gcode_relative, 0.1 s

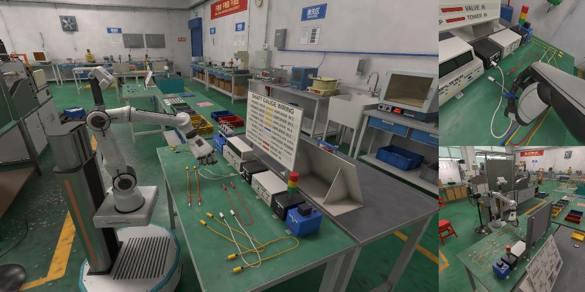R 533 98 913, 19 28 -94, 58 -81 -12, 0, tips 24 50 154, 27 80 157, 9 64 89, -14 61 79, -31 60 72. Base. Camera 540 -1045 1554, 4 91 -42, 100 -4 0

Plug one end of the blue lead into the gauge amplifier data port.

G91 G1 X0.3 Y-7.0 Z0.4 A2.2 B1.2 C-5.0 S0.0
